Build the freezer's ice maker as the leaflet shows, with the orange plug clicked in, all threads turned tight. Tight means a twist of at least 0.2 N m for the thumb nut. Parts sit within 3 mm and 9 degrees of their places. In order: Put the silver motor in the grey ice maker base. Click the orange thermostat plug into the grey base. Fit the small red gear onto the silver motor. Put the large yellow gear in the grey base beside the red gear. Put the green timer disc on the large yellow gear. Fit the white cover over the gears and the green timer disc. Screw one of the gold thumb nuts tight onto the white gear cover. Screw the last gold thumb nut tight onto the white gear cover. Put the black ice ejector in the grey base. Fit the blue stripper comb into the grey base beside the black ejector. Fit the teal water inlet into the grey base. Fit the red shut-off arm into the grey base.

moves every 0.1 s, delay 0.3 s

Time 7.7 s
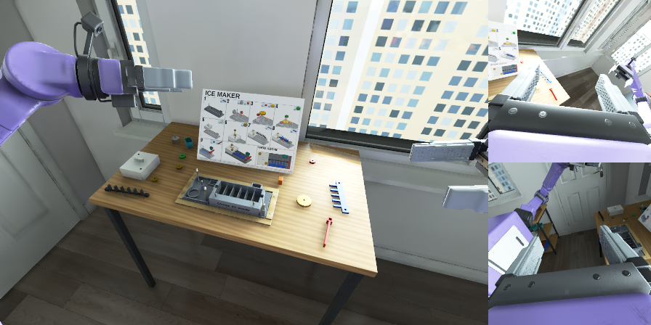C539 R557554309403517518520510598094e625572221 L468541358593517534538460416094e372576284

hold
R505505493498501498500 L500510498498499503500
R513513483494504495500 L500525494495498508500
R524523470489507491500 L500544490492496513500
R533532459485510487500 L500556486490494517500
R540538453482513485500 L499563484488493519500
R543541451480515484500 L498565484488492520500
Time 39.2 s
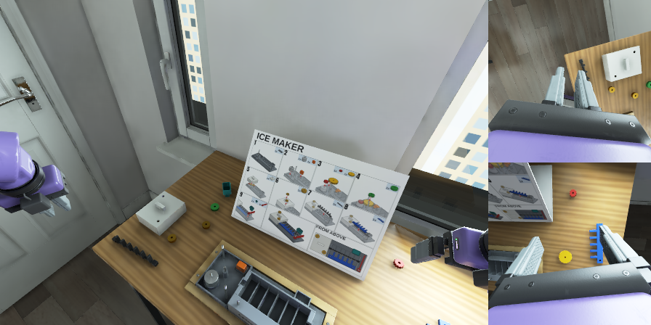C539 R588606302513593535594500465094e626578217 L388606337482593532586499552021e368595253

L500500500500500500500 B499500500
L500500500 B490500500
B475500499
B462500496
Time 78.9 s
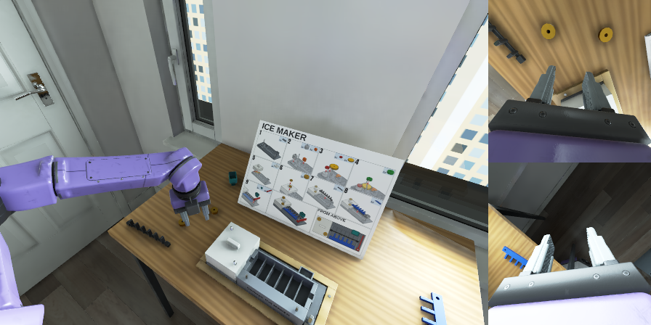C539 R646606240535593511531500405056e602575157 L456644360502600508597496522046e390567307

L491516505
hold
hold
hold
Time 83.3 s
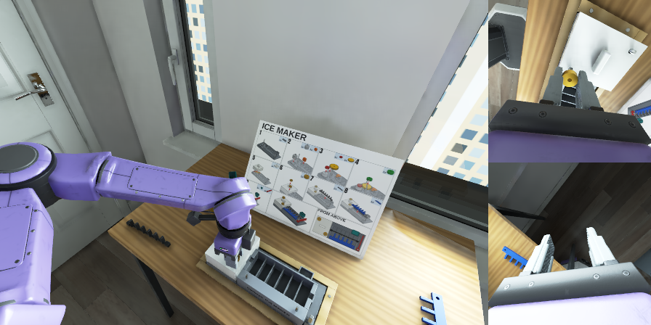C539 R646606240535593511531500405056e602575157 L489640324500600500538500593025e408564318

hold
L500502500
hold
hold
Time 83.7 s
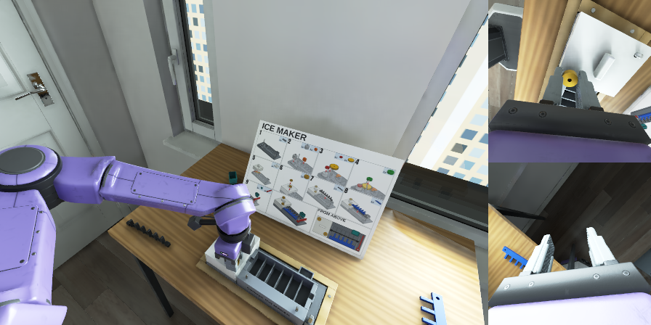C539 R646606240535593511531500405056e602575156 L489644324500600500538500593025e409566319

L500502500500523500500
L500502500500545500500
L500502500500564500500
L500502500500571500500
L500502500500573500500
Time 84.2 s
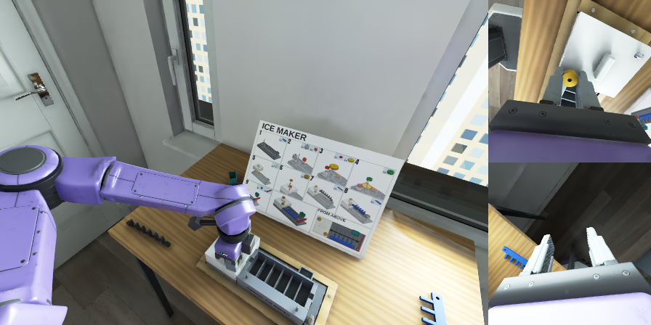C539 R646606240535593511531500405056e602575157 L489644324500600500546500589025e409565319

L500502500500574500500
L500502500499574500500
L500502500499574501500
L500502500499574501500
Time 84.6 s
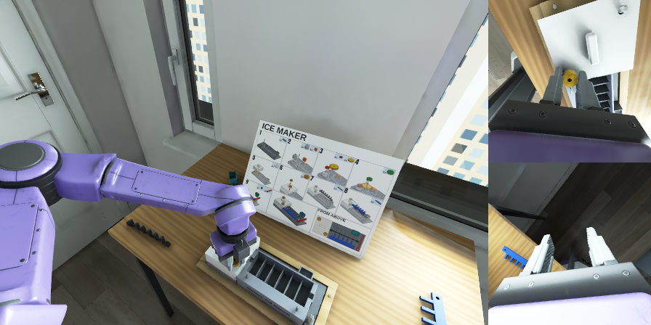C539 R647606240536593511531500405056e602575157 L489644325500600500594500533025e410562319

L500502500500574500500
L500502500500574500500
L501502500500574500500
L501502500499574500500
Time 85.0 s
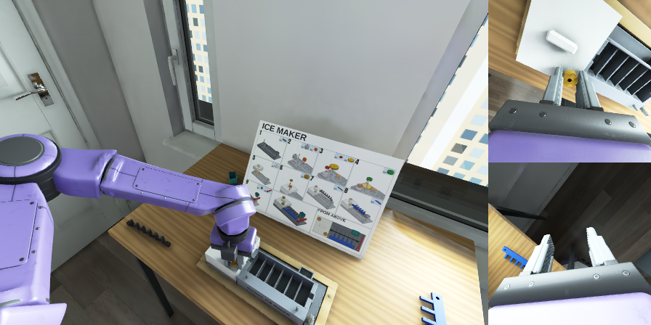C539 R647606240536593511531500405056e602575157 L489644325499600500590501456025e411559318

L501502500499574500500
L501502500499574500500
L501502500499574500500
L501502500499574500500
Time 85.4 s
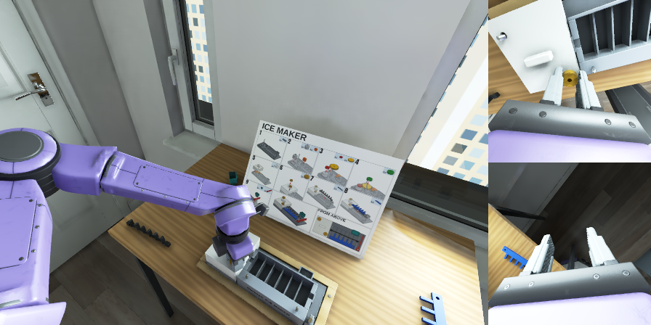C539 R647606240536593511531500405056e602575157 L489644325499600500531500405025e413557318

L501502500499574500500
L501502500499574500500
L501502500499575500500
L501502500499575500500
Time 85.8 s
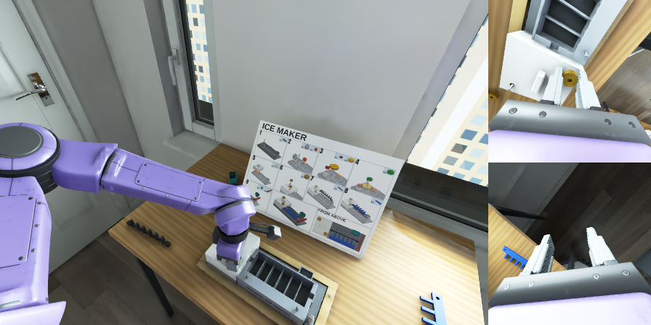C539 R647606240536593511531500405056e602575157 L489644325499600500454500411025e414554318

L500502500499574500500
L500502500499574500500
L500502500499574500500
L500502500500574501500
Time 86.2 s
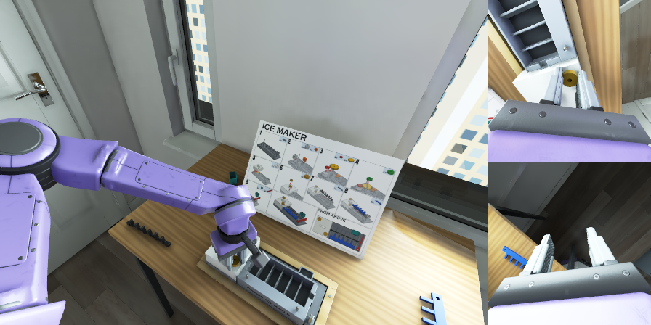C539 R647606240536593511531500405056e602575157 L489644325500600500404500472025e414552317

L500502500500570501500
L500502500500552500500
hold
hold
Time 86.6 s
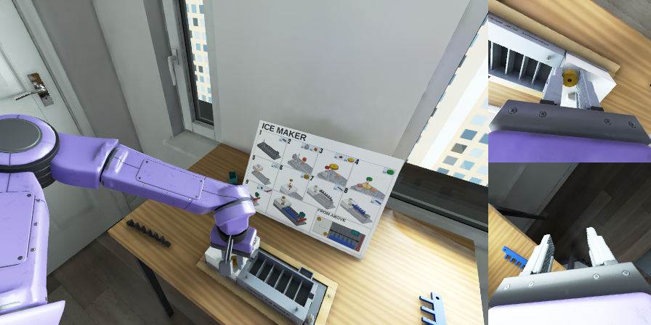C539 R646606240535593511531500405056e602575157 L489644325500600500413500549025e415551317

L500502500500504500500
hold
hold
hold
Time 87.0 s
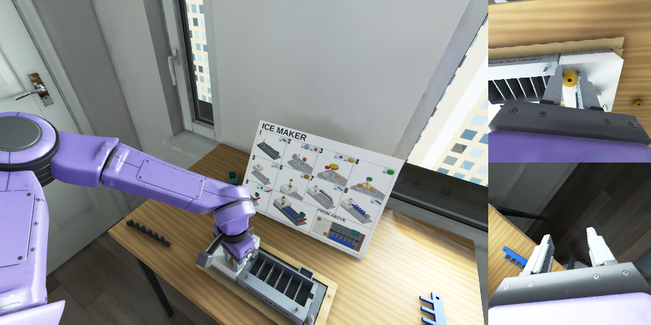C539 R646606240535593511531500405056e602575157 L489644325500600500435500576025e415550317

L500502500500477501510
L500502500500454500507
L500500500500434500500
L500499500501426500500
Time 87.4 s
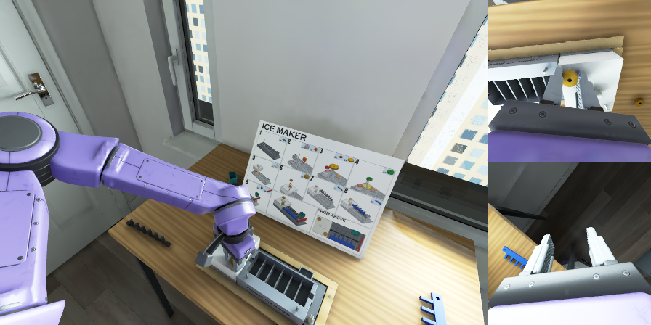C539 R646606240535593511531500405056e602575157 L489645325499600500433500574035e415550317

L500499499501424500500
L500499499501424500500e496508502
L500500500500424500500
L500500500500424500500
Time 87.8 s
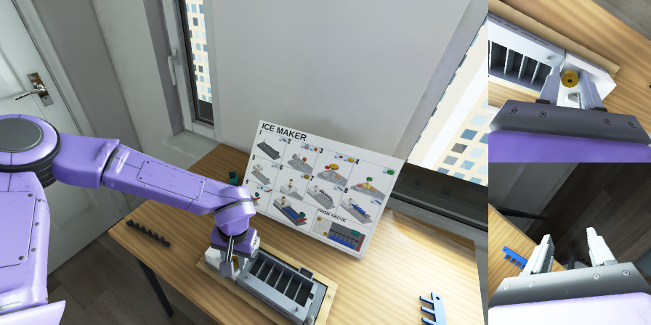C539 R647606240535593511531500405056e602575157 L489645324499600500400499509032e415552317

L500500501500423500500
L500500500501423500500
L500499500501423500500
L500499500501423500500
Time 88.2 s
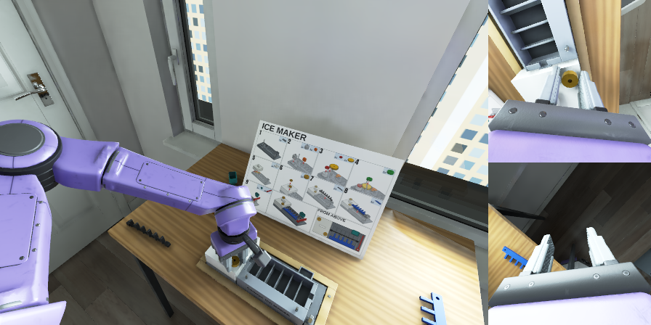C539 R646606240535593511531500405056e602575156 L489645324499600499426499433032e414554318

L500500499501424500500
L500500500501424500500
L500500500501424500500
L500500500501423500500
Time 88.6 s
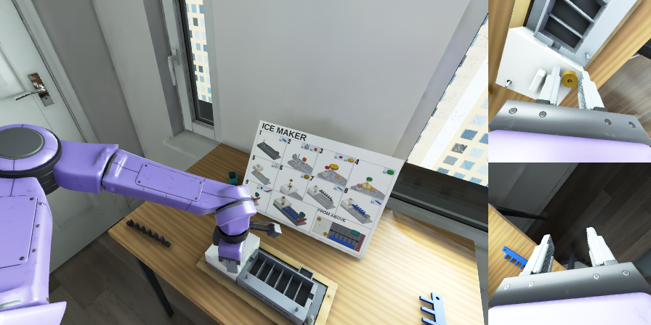C539 R646606240535593511531500405056e602575157 L489645324499600500501500400032e413556318

L500500500501423500500
L500499500501423500500
L499499500501424500500
L500500500501424500500
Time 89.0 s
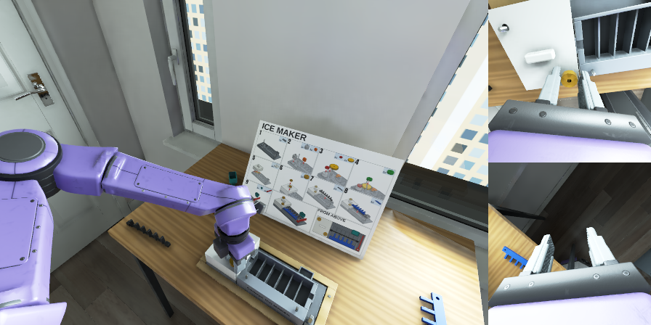C539 R646606240535593511531500405056e602575157 L489644324499600500575501433032e412559318

L500500500501424500500
L500500500500423500500
L500499500500423500500
L500499500501423500500
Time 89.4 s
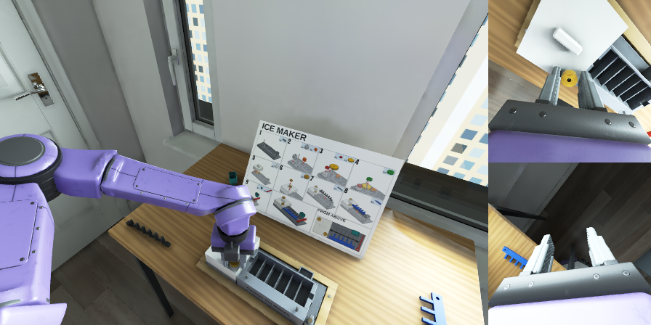C539 R646606240535593511531500405056e602575157 L489644324499600500599501510032e411561319

L500500500501424500500
L500500500501428500500
L500500500500447500500
L500500500500469500500
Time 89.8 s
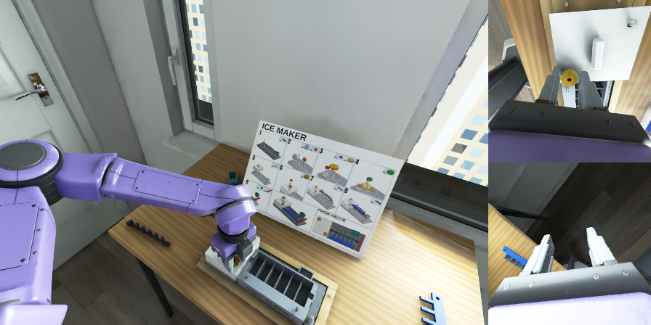C539 R646606240535593511531500405056e602575157 L489644324499600500559500581032e410564319

hold
L500500500500497500468
hold
hold
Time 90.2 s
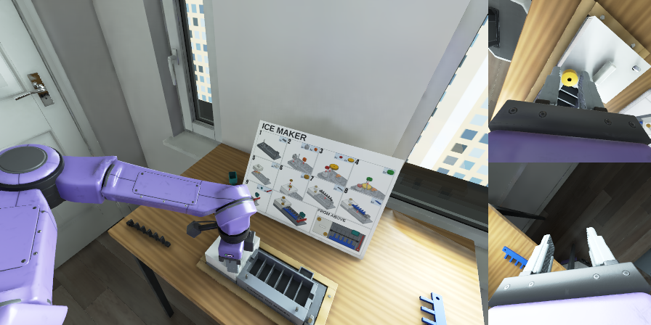C539 R646606240535593511531500405056e602575157 L489644324499600500516500599032e409566319

hold
L500500500500504500500
L500500500500523500500
L500500500500546500500
L500500500499565500500e500494499
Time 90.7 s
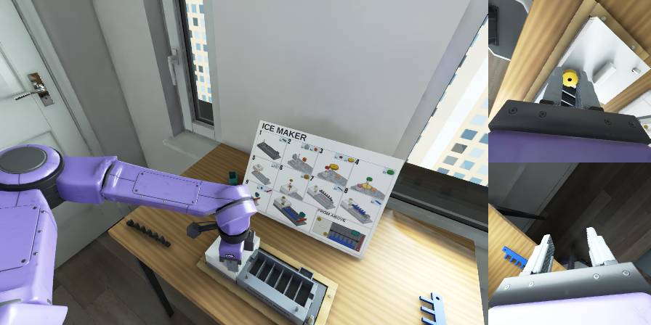C539 R646606240535593511531500405056e602575157 L489644324499600500516500599025e409566319

Re499498499 L500500500499573500500
L500500500499575500500
L500500500499576500500
L500500500499576500500
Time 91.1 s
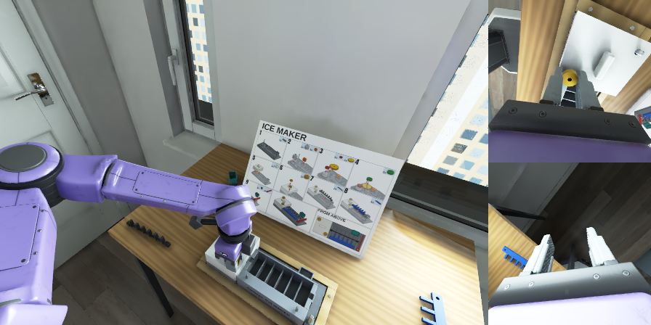C539 R646606240536593511531500405056e602575157 L489644324499600500559500581025e410564319

L500500500499577500500
L500500500500577500500
L500500500500577500500
L500500500500577500500
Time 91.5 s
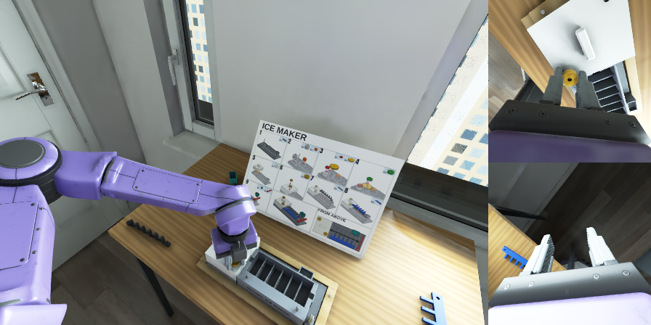C539 R647606240535593511531500405056e602575157 L489644324499600500599501512025e411561318

L501500500499576500500
L501500500499576500500
L501500500499576500500
L501500500499577500500
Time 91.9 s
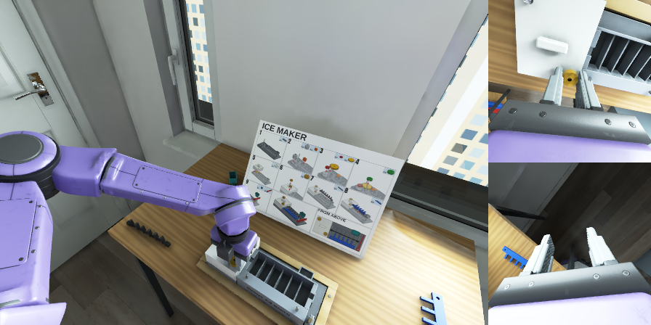C539 R647606240536593511531500405056e602575156 L489644324499600500575501434025e412558318

L501500500499577500500
L501500500499577500500
L501500500499577500500
L501500499499577500500
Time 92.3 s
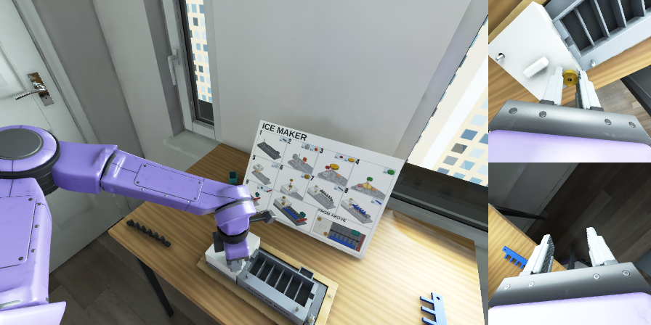C539 R647606240536593511531500405056e602575156 L489644324499600500502500400025e413555317

L501500499499577500500
L501500499499576500500
L501500499499576500500
L501500499499576501500
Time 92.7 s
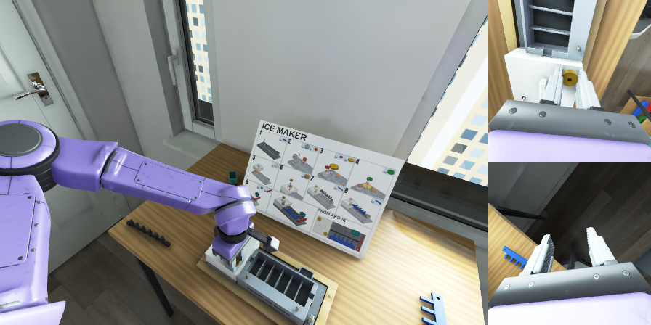C539 R647606240536593511531500405056e602575156 L489644325499600501427500432025e414553317

L501500499499577501500
L500500499499577501500
L500500499499573501500
L500500499499554501500
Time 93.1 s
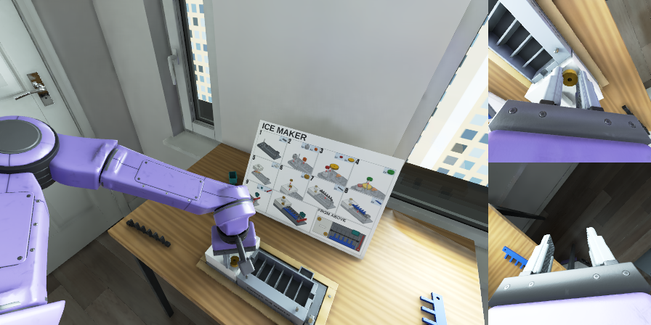C539 R647606240536593511531500405056e602575156 L489644325500600501400500508025e415551316

hold
hold
L500500499500503500500
hold
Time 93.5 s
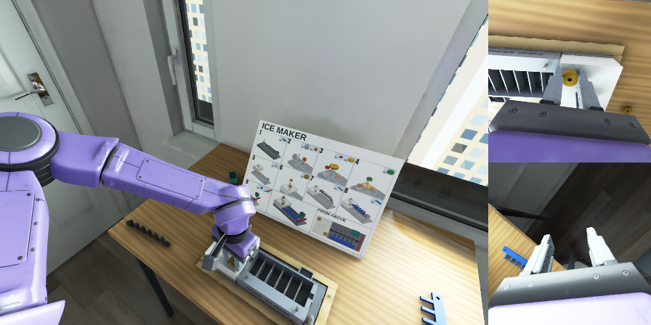C539 R646606240535593511531500405056e602575156 L489644324499600500432500573025e416550316

hold
L500500499500477500510
L500500499500454500507
L500500500501433500500
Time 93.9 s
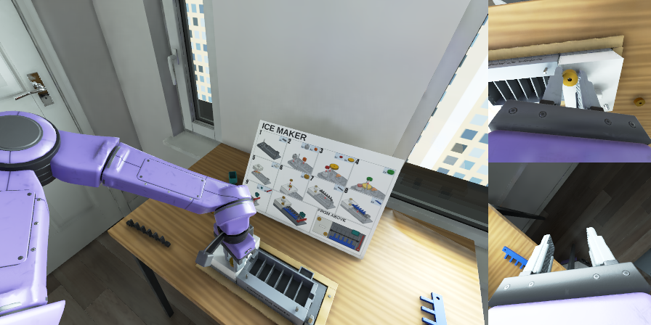C539 R646606240535593511531500405056e602575156 L489644324499600500436500577025e416550316

L500500500501426500500
L500500501501424500500
L500499500501424500500e495509502
L500499500500423500500
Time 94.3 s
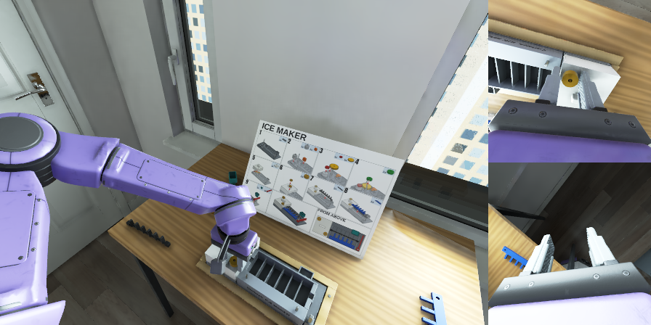C539 R646606240535593511531500405056e602575156 L489644324499600500404499530032e415551317

L500500500500423500500
L500500500501423500500
L499501500501424500500
L500500500501424500500
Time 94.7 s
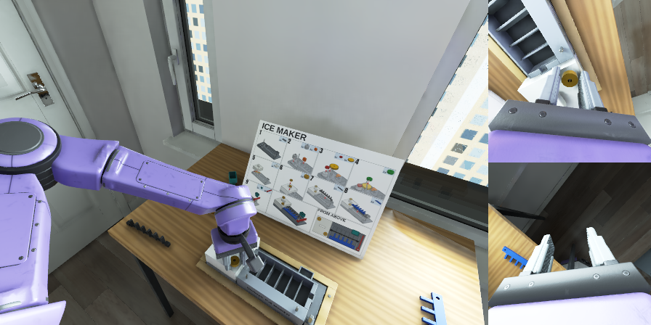C539 R646606240535593511531500405056e602575156 L489644324499600500414499449032e414554317

L500500500501424500500
L500500500501423500500
L500500500501423500500
L500500500501423500500
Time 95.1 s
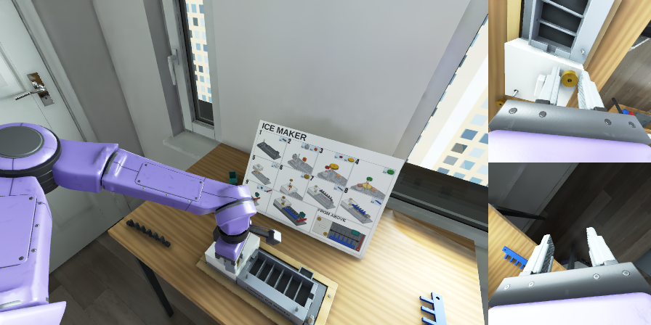C539 R646606240535593511531500405056e602575156 L489644324499600500480500402032e413556318

L500500500501424500500
L500500500501424500500
L500499500501424500500
L499500500501423500500
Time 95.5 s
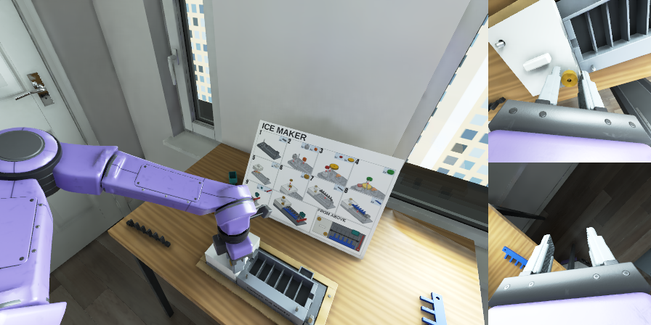C539 R646606240535593511531500405056e602575156 L489644324499600500559500420032e412558318

L500500500501423500500
L500500500501423500500
L500500500501424500500
L500500500501424500500
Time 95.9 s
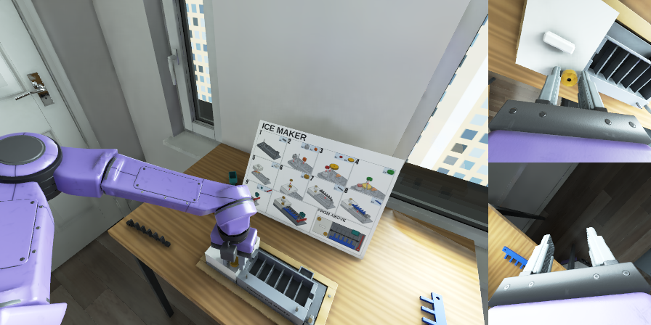C539 R646606240535593511531500405056e602575156 L489644324499600500599501490032e411560318

L500500500501424500500
L500500500500423500500
L500500500500427499500
L499500500500446500500
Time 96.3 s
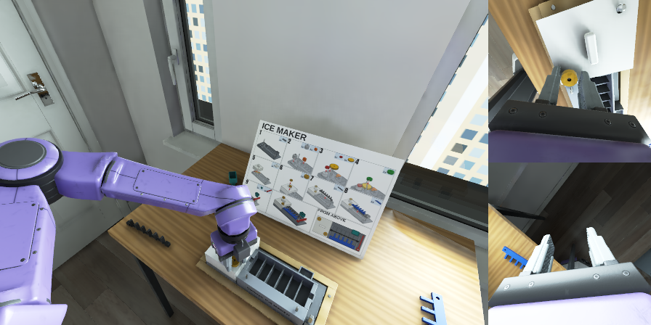C539 R646606240535593511531500405056e602575156 L489644324499600500574501567032e410563319

hold
hold
L500500500500497500468
hold
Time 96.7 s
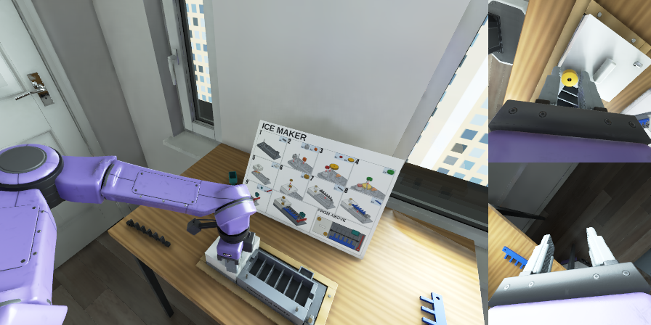C539 R647606240535593511531500405056e602575156 L489644324499600500518501598032e409566319

hold
hold
hold
hold
L500500500500504500500
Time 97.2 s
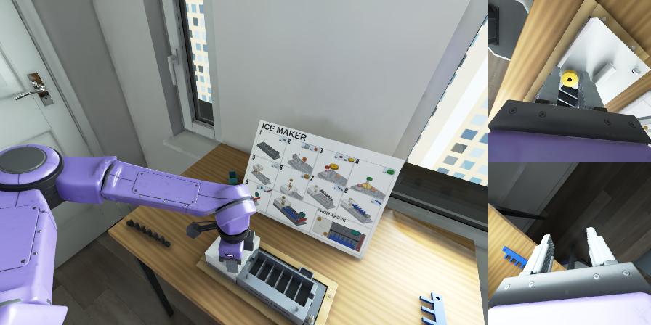C539 R646606240535593511531500405056e602575156 L489644324499600500515501599032e409566319

L500500500500523500500
L500500500500546500500
L500500500500565500500
L500500500500573500500
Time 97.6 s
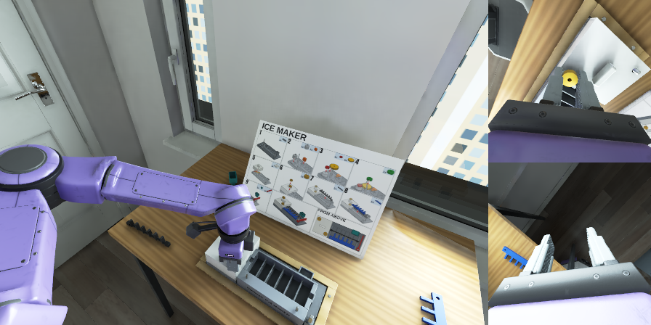C539 R646606240535593511531500405056e602575156 L489644324499600500517501599025e409565319

L500500500499576500500
L500500500499576500500
L500500500499577500500
L500500500499576500500
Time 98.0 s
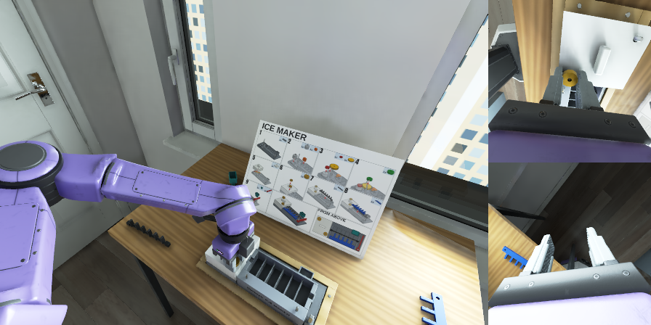C539 R646606240535593511531500405056e602575156 L489644324499600500574501567025e410563319

L500500500499577500500
L500500500499576500500
L500500500500577500500
L500500500500576500500
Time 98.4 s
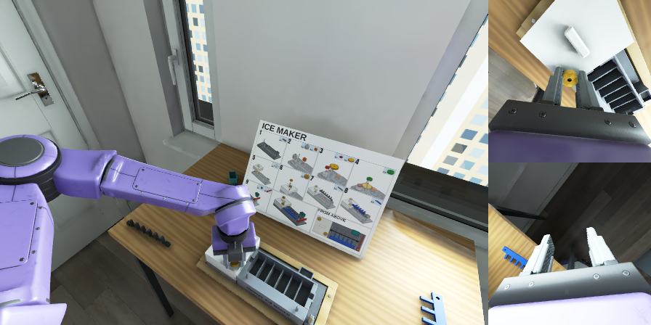C539 R646606240535593511531500405056e602575156 L489644324499600500600501490025e411560318

L500500500500577500500
L500500500499577500500
L500500500499577500500
L500500500499576500500
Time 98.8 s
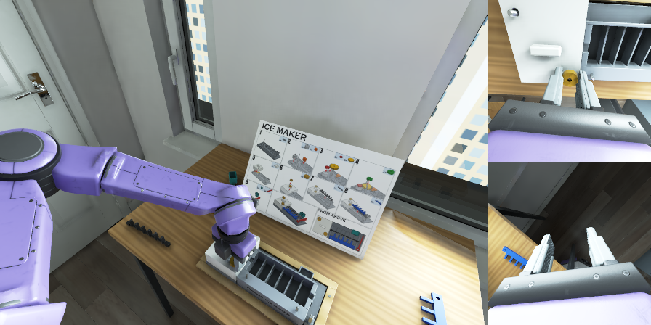C539 R646606240535593511531500405056e602575156 L489644324499600500560500420025e412557318

L500500500499576500500
L500500500499576500500
L500500500499577500500
L500500500499577500500
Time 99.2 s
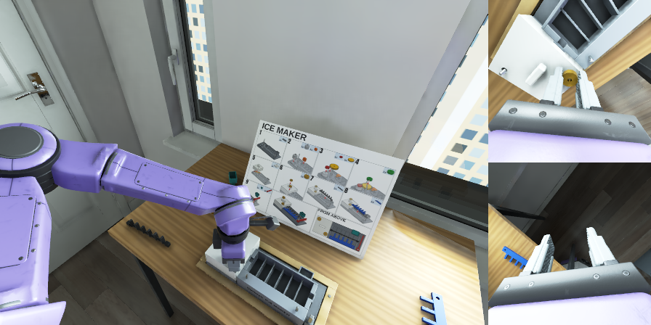C539 R646606240535593511531500405056e602575156 L489644324499600500481500402025e413555317

L500500500499577500500
L500500500499577501500
L500500500499576501500
L500500500499576501500
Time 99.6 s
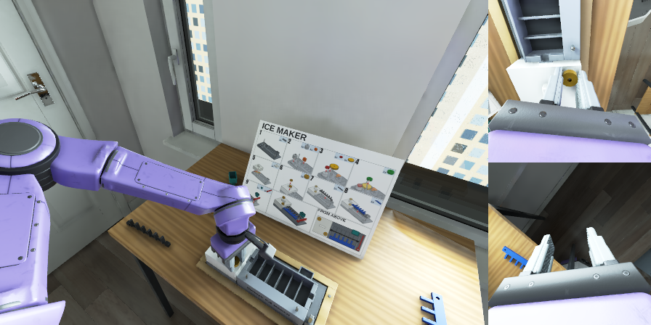C539 R646606240535593511531500405056e602575156 L489644324500600500414500449025e414553317

L500500500499576501500
L500500500500573500500
L500500500500554500500
L500500500500531500500
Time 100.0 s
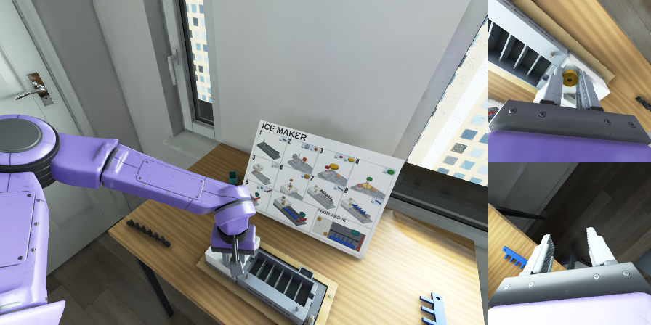C539 R646606240535593511531500405056e602575156 L489644324499600500404499529025e415551317

hold
hold
hold
hold
